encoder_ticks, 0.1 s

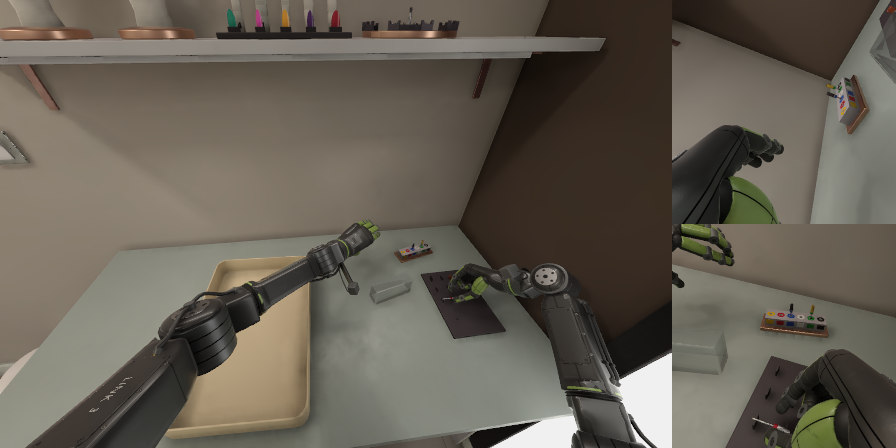R joints 7 34 21 88 66 -78 -7, 464 -401 39, 0 50 -86, 100 -1 0, 7, tips 15 31 124, 16 62 126, 6 44 74, -10 40 66, -22 39 59. L joints 63 -6 -82 43 -165 5 -162, 661 -181 76, 66 -23 -71, -23 84 -49, 96, tips 15 12 123, 21 -106 124, 4 -106 125, -13 -107 122, -28 -104 102. Torso joints 448. Base. Head -8 38. Camera 109 -16 610, 78 -11 -62, -14 -99 0
2130,2438,2292,3052,2796,1166,1970,7,15,31,124,16,62,126,6,44,74,-10,40,66,-22,39,59,2761,1982,1116,2538,168,2105,205,96,15,12,123,21,-106,124,4,-106,125,-13,-107,122,-28,-104,102,448,0,0,2048,1953,2484

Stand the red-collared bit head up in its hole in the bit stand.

2122,2424,2281,3053,2781,1183,1967,7,15,31,124,15,62,125,6,44,74,-10,40,66,-21,39,59,2761,1981,1116,2538,168,2105,205,96,15,12,123,21,-106,124,4,-106,125,-13,-107,122,-28,-104,102,448,0,0,2048,1954,2484
